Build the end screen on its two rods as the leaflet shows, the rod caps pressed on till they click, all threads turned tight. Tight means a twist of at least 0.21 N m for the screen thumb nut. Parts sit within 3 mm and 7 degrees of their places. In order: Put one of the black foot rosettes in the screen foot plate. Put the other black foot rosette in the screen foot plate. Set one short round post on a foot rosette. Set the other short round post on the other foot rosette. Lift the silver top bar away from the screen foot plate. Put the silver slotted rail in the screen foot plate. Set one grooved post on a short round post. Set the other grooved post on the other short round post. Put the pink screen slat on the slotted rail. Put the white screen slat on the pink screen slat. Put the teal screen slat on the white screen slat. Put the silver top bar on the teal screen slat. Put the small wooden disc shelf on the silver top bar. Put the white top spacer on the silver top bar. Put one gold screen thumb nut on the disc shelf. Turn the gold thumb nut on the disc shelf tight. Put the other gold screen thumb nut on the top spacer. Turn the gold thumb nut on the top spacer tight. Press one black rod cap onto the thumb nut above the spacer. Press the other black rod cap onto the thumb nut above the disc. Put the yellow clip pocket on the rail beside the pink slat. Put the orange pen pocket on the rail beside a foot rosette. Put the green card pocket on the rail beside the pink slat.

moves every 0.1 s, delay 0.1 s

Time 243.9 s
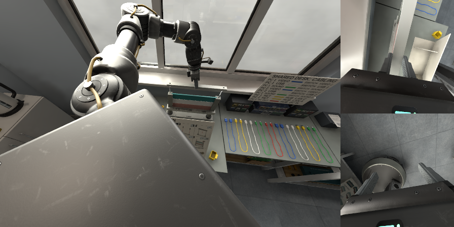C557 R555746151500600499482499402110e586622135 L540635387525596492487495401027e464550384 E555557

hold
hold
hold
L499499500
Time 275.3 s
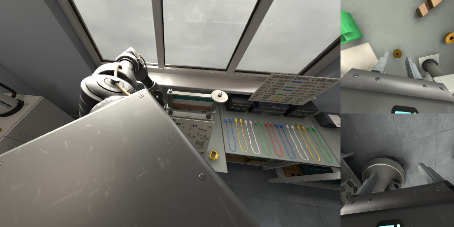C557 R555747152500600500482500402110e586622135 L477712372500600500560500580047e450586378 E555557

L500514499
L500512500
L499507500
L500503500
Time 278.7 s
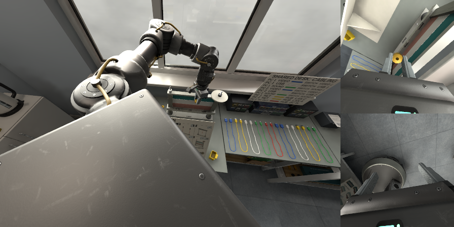C557 R555746151500600500482499402110e586622135 L544651371500600499473501596025e487560381 E555557

L546472513501485500500e540473486
L545474513501486500500e540479482
L545475513501487500500e542481478
L546476514501488499500e543487475
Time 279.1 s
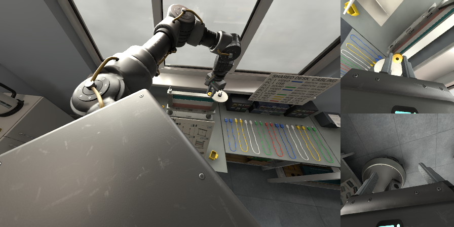C557 R555746152500600500482500402110e586622135 L563639376500600500453500588025e504549374 E555557

L542480513501489500500e542495473
L534488511500491500500e537500474
L525496508500494500500
L513503505
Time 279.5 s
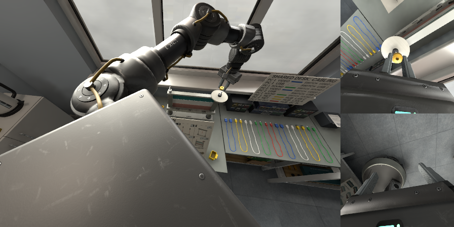C557 R555746152500600500482500402110e585622136 L579633381500600499441500580025e522545363 E555557

L503507502501499499500
L499509501
L499508501
L500505500
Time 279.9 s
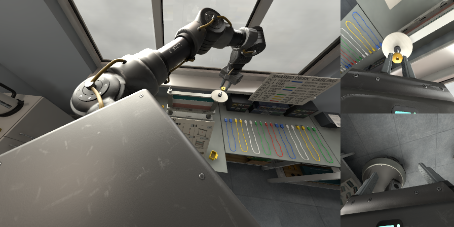C557 R555746151500600500482499402110e586622135 L582635381500600500439500579025e526548360 E555557

hold
hold
hold
hold
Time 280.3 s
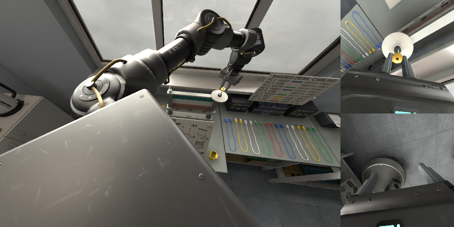C557 R555746152500600500482500402110e585622135 L581636381500600500439500580025e526549360 E555557

hold
L499500501
hold
L499500500
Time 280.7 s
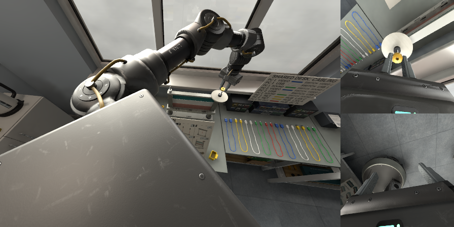C557 R555746151500600500482500402110e585622135 L581636381500600500439500579025e526549360 E555557

hold
hold
hold
L501503499
L501505499499500501500
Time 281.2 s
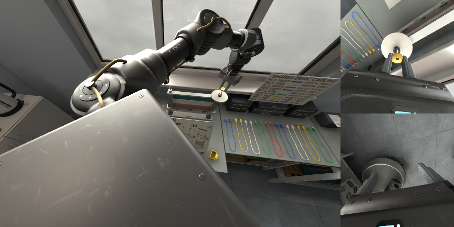C557 R555746151500600500482500402110e586622135 L581636381500600500439500579025e526549360 E555557

L501506499
L500506500
L500507500
L499508501
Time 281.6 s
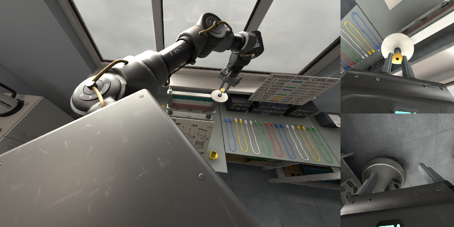C557 R555746152500600500482500402110e585622135 L581639381499600499439500579025e527551359 E555557

L499510500
L500511500
L500509500
L500505500
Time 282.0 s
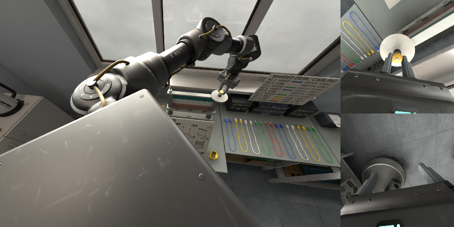C557 R555746152500600500482500402110e586622135 L581643381500600499439500579025e528554359 E555557

hold
hold
L499502500500523500500
L499502500500546500500
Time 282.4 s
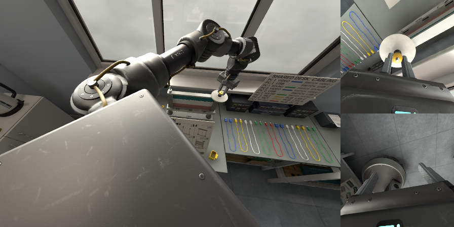C557 R555746152500600500482500402110e586622136 L582644381500600499439500580025e528555358 E555557

L499502500500556500500
L499502501500556500500e501496501
L499502501500557500500e500499499
L499502501500557500500e500501500
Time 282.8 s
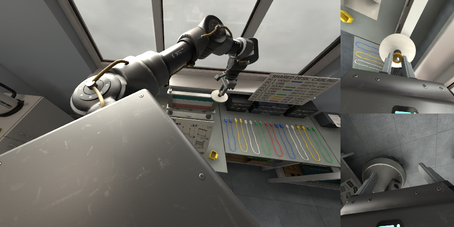C557 R555746152500600500482500402110e585622136 L582644381500600499507501600025e528552358 E555557

L499502501500557500500
L499502501500557500500e499500500
L499501502500558500500e499503501
L500501502500557500500
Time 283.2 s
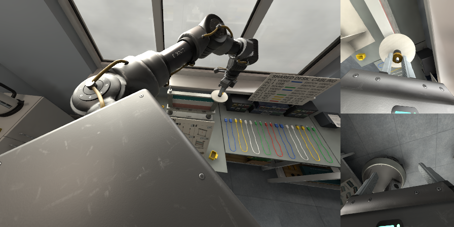C557 R555747152500600500482500402110e585622136 L582644381499600500578501562025e528552358 E555557

L500501502500556500500e500501500
L500501502500557500500e500503500
L500501502500557500500
L500501502499557500500e500500500
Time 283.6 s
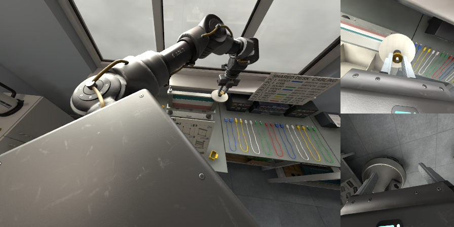C557 R555746152500600500482500402110e586621136 L582644381499600500599501485025e528552359 E555557

Re499500500 L500501502500557500500e500502500
L501501502500557500500e500502500
Re499499502 L501501502499557499500e500500500
L501501502500557499500e499501501
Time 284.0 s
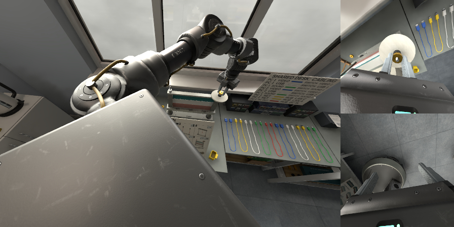C557 R555746152500600500482500402110e586621135 L581644381499600500556500417025e528551358 E555557

L501501501500557500500e500500500
L501501501500556500500e500499499
L501501501500556500500e500501500
L501501501499557500500e501503500
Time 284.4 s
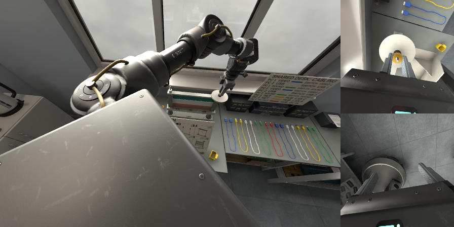C557 R555746152500600500482500402110e586622136 L581644381499600500478500402025e528551358 E555557

L501501501499557500500
L501501500499556500500
L501501500500557500500
L501501500500553500500
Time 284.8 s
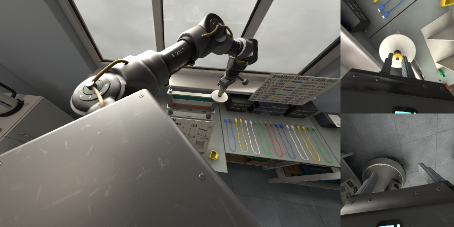C557 R555746152500600500482500402110e586622136 L582644381500600500413500450025e529550358 E555557

L500501500499534500500
hold
L500501500500502500500
hold
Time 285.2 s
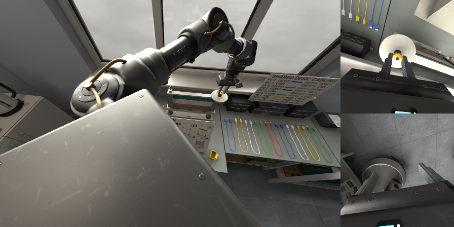C557 R555746152500600500482500402110e586622136 L581644381500600500400500499025e529547358 E555557

hold
L500501500500499500511
hold
hold
L500500500500500500500
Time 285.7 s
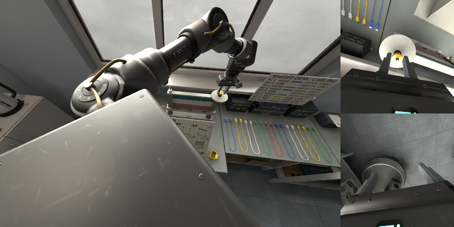C557 R555746152500600500482500402110e586622135 L581645381500600500400500499036e529547358 E555557

L500499500500496500500
L500499500500478500500
L500500500500459500500
L500501500500449500500
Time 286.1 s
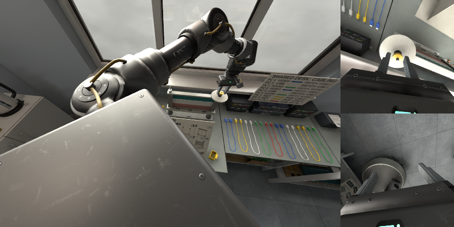C557 R555746152500600500482500402110e586622135 L582644381500600500401500486036e529548358 E555557

L500500501500447500500
L499500500500446500500
L499500500500446500500
L500500500500447500500
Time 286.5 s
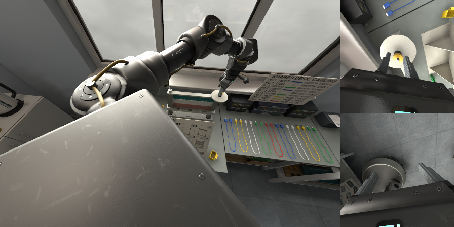C557 R555746151500600500482500402110e585622135 L581645381500600500438500421036e528552358 E555557

L500500500500446500500
L500500500500447500500
L500500500500446500500e500505500
L500500500500446501500
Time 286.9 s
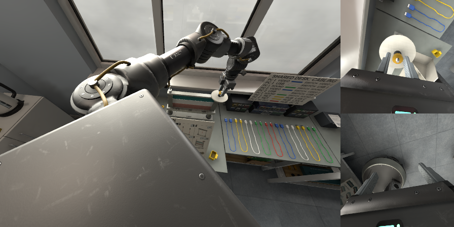C557 R555746152500600500482500402110e585622136 L581645381500600499522499402036e527557359 E555557

L500500500500446501500e503500498
Re500500499 L500500499500446500500
L500499500501447500500e498497501
L500499500500446500500
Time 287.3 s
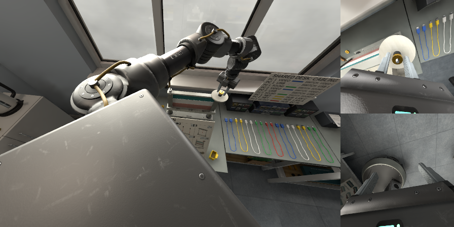C557 R555746152500600500482499402110e585621135 L581644381500600499585500447036e528557359 E555557

L499501500500447500500e499500500
L500500500500447500500
L500500500500446500500e500500501
L500501499500446500500e500499501
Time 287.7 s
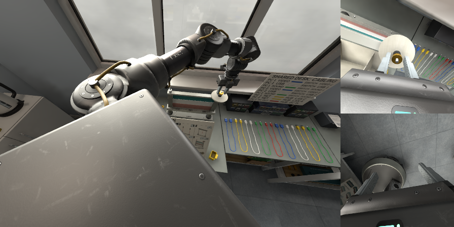C557 R555746151500600500482499402110e585622135 L582644381500600500599500512036e528557358 E555557

L500499500500447500500
L499499500500446500500e500500500
Re500500500 L499500500500446501500e501498499
L500500500500447500500
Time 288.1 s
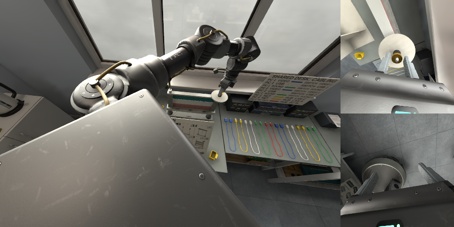C557 R555747152500600500482500402110e585623136 L581646381500600500554500584036e528558358 E555557

L500501499500446500500e500502501
L500499500500446500500e501498501
L500499500500447500500e501499500
L500500500500447500500e502498500
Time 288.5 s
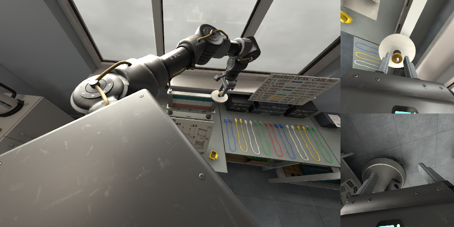C557 R555747152500600500482500402110e585622135 L581645381500600500488500599036e528558359 E555557

L499500500500450500500
L500500500500468500500
hold
L500500500500498500500
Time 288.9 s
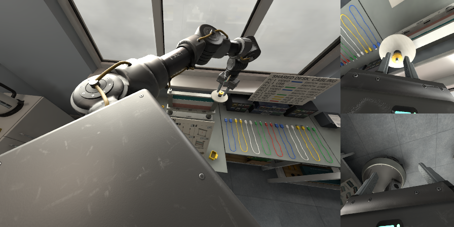C557 R555746152500600500482500402110e585622135 L581645381500600500429500570036e528558358 E555557

hold
hold
L500500500500500500464
hold
hold
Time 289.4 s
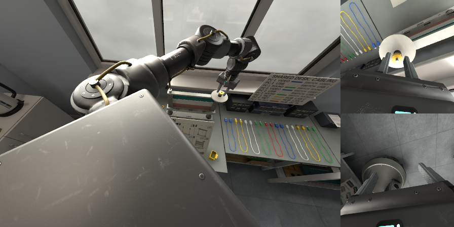C557 R555746152500600500482500402110e585622135 L581645381500600500428500570036e528558358 E555557

hold
L500500500500504500500
L500500500500523500500e501493501
L500500500500544500500
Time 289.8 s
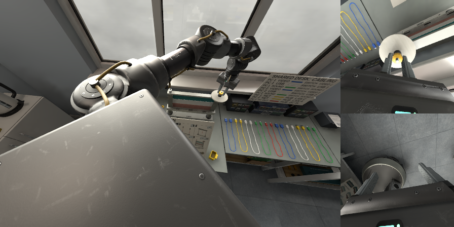C557 R555746152500600500482500402110e585622135 L581645381500600500429500571025e528558358 E555557

L500500501500555500500
L500500501500557500500
L500500501500557500500
L500500501500557500500
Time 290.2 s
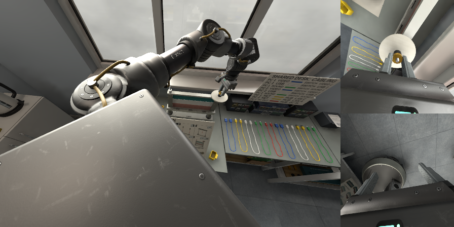C557 R555747152500600500482500402110e585622136 L581645381500600500494500600025e528554359 E555557

L500500501500556500500e500497500
L500500501500557500500
L500500501500557500500e500500501
L500500501500558500500e500502501
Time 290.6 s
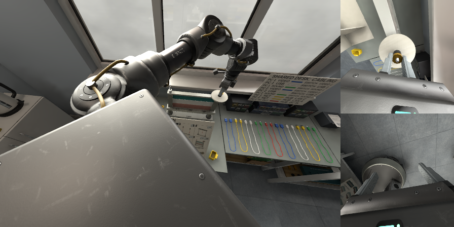C557 R555746152500600500482500402110e586622135 L582645381500600500569500572025e528552359 E555557

L500500501500557500500e499503500
L500500501500557500500
L500500502500557500500e500501500
L500500502500557500500
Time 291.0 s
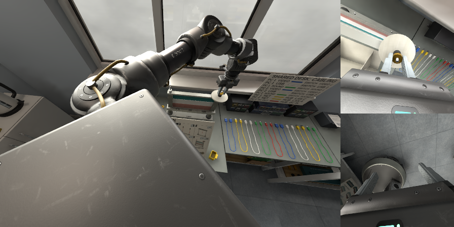C557 R555746152500600500482500402110e586622135 L581645381500600500600500497025e528552359 E555557

L500500502500557500500e500501500
L500500501500558500500e500502500
L500500501500557500500
L501500501500557500500e501500497
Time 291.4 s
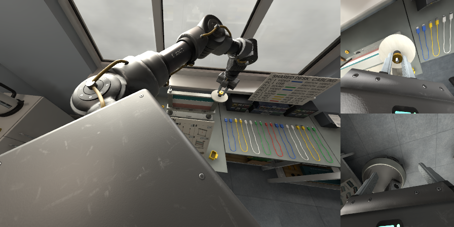C557 R555746152500600500482500402110e586622135 L581645381500600500565500424025e528552359 E555557

L501500501500557500500e501504499
L501500501500557500500
L501500501500557500500e501500499
L501500501500556500500
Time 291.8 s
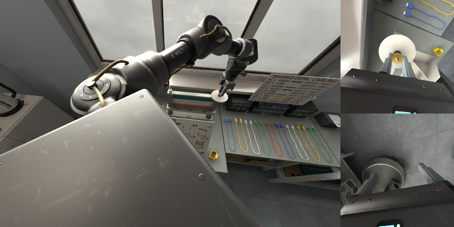C557 R555746152500600500482500402110e586622135 L581645381500600500487500401025e528552359 E555557

L501500501500557500500e501498499
L501500501500557500500
L501500501500557500500
L500500501500553500500
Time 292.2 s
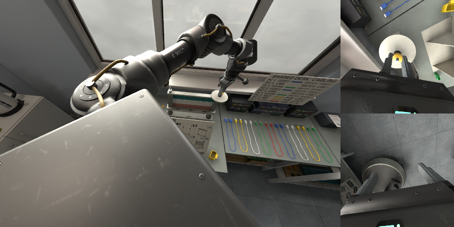C557 R555746152500600500482500402110e586622136 L581645381500600500413500451025e529550358 E555557

L500500500500534500500
L500500500500513500500
hold
hold
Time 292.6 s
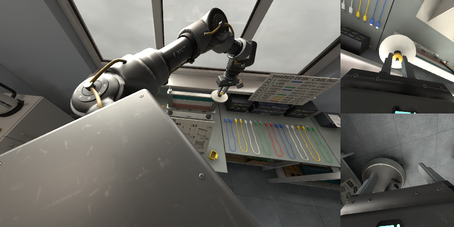C557 R555746152500600500482500402110e585622135 L581645381500600500401500490025e528547358 E555557

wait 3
L501500500
hold
hold
L501500500500500500511
hold
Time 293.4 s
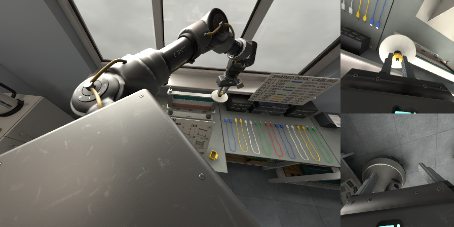C557 R555746152500600500482500402110e586622135 L582645381500600500401500490025e529547357 E555557

hold
hold
L499500500500488500500
L499499500500468500500
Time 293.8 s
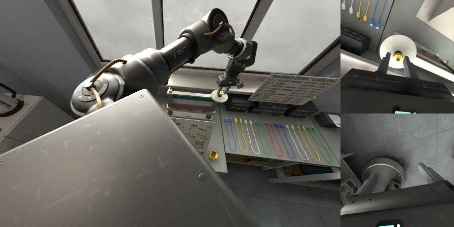C557 R555746152500600500482500402110e585622135 L582645381500600500401500488036e529548357 E555557

L500500500500452500500
L500500500500447500500
L500500500500446500500
L500500500500447500500
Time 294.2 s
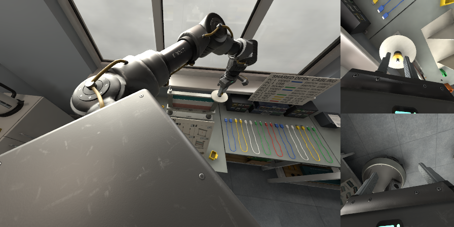C557 R555746152500600500482500402110e585622135 L582645381500600500424500436036e528551358 E555557

L500500500500446500500
L500500500500446500500
L500500500500447500500
L499500500500448500500
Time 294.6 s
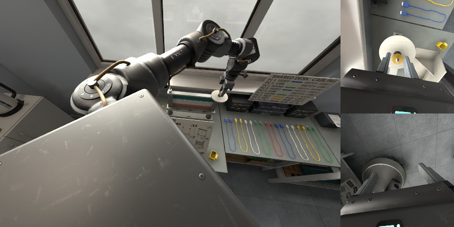C557 R555746152500600500482500402110e585622135 L582645381500600500502500400036e528557358 E555557

L500500500500447500500e500502500
L500500500500446500500
L500499500500447500500e500499500
L499500500500447501500e501498498
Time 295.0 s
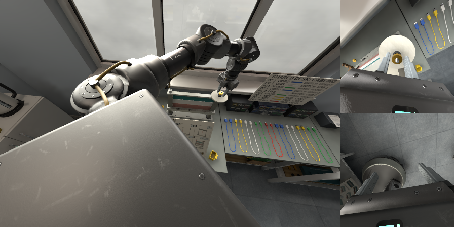C557 R555747152500600500482500402110e585622136 L582645381500600500564500424036e528558358 E555557

L500500500500446501500
L501500499500445500500e501500501
L500500500500446500500
L499499500500447500500e499499501
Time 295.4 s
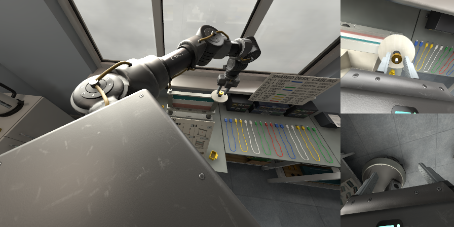C557 R555746151500600500482499402110e585622135 L582645381500600499600500492036e528558358 E555557

L499500500500447500500e499499501
L500500500500446500500e499498501
L500501500500446501500
L501499500500447501500e502500498
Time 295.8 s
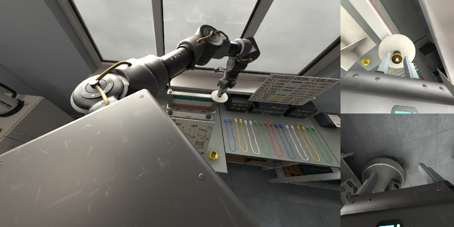C557 R555747152500600500482500402110e585622135 L582645381500600499576500565036e528558358 E555557

Re500500500 L500500499500446500500e500498500
L499499500501447500500e499498502
L499499500500446500500e501498500
L498502500500447500500e500500501
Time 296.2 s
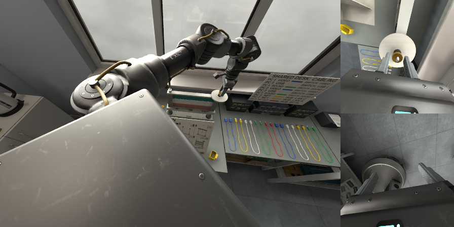C557 R555746151500600500482499402110e585621135 L582645381500600500508500600036e528557358 E555557

L500500501500446500500
L501500500500446500500e501500500
L501500499500458500500
L500499499500479500500
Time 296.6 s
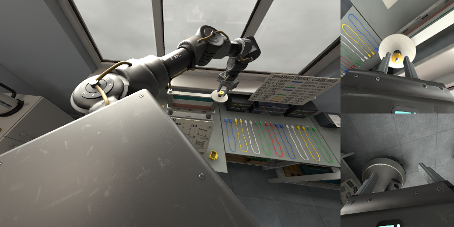C557 R555746151500600500482499402110e585622135 L582645381500600500430500571036e528558358 E555557

L499500500
hold
L500500500500500500500
L500500500
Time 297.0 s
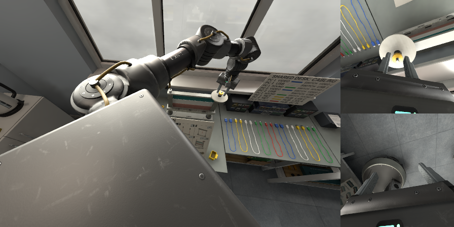C557 R555746151500600500482500402110e585622135 L582645381500600500423500563036e528558358 E555557

hold
L500500500500500500464
hold
hold
hold
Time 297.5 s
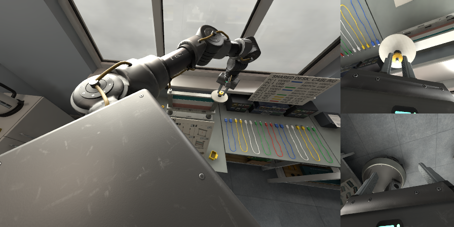C557 R555746151500600500482500402110e586622135 L582645381500600500422500563025e529558358 E555557

L500500499500512500500
L500500499500533500500
L500500500500548500500
L500500500500553500500
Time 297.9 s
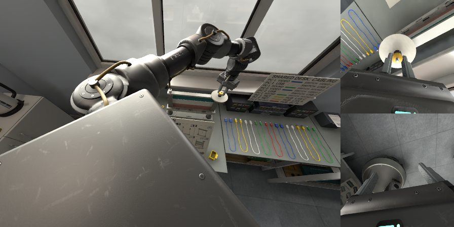C557 R555746151500600500482499402110e585622135 L582645381500600500445500584025e528557358 E555557

L500500500500553500500e500487500
L500500500500554500500
L500500500500554500500e500495501
L500500501500554500500
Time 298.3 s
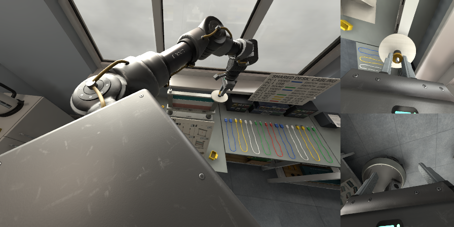C557 R555747152500600500482500402110e585622135 L582645381500600500530500595025e528552358 E555557

L500500501499554500500e501500499
L500500501500554500500e500502501
L500500501500554500500
L500500501500554500500e500501500
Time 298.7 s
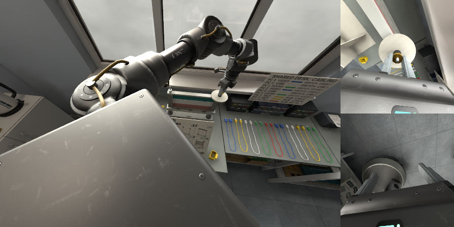C557 R555746152500600500482500402110e586622135 L582645381500600500584500555025e528552358 E555557

L500500502500554500500
L500500502500554500500e500501500
L501500502500554500500e501501499
L501500502500554500500e502501501
